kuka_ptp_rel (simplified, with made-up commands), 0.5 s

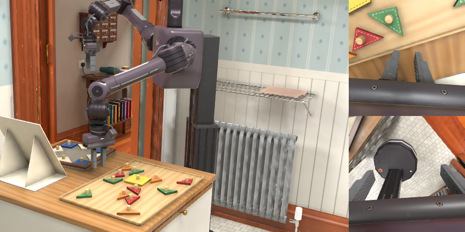R joints -41 142 60 114 -77 38 154, 423 -160 338, -4 3 -100, 10 -99 -4, 110. L joints 101 70 -126 89 -64 4 41, 449 451 69, 1 0 -100, 93 37 0, 24. Torso joints 784. Base. Camera 631 2052 682, -27 -93 -25, -96 27 5

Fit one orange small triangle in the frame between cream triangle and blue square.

R: PTP_REL {A1 -0.03, A2 -0.03, A3 -0.08, A4 -0.08, A5 0.01, A6 -0.02, A7 -0.12}
L: PTP_REL {A1 1.94, A2 9.61, A3 -1.57, A4 -8.80, A5 -1.64, A6 2.23, A7 -33.45}
